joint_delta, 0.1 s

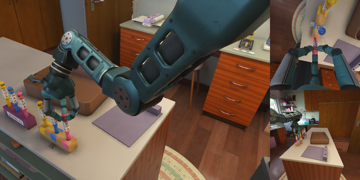R joints 32 26 76 41 -100 96, 493 -171 165, 0 0 -100, -49 -87 0, 16, tips 0 -16 153, 14 8 153, -15 8 152. Torso joints 833. Base. Camera 158 244 614, 20 -80 -56, -96 -28 6

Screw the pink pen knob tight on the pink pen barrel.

R500501497500498494484t500500500i496498500m503498500 B500500500
